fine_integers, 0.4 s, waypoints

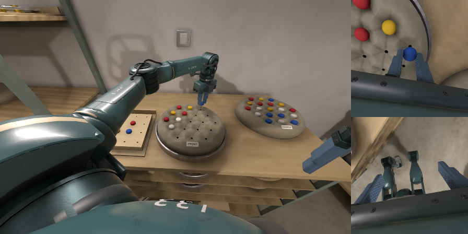R 323 -141 272, 0 0 -100, 0 -100 0, 110. L 620 256 122, -1 0 -100, 92 -39 -1, 26. Base. Head 36 40. Camera 98 51 471, 62 45 -64, 59 -80 0
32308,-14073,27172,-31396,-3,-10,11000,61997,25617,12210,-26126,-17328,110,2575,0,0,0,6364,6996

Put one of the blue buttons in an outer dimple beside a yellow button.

32299,-14084,27178,-31395,-5,-13,11000,61969,25584,9801,-26204,-17258,105,19,-45,9,2,6360,6996
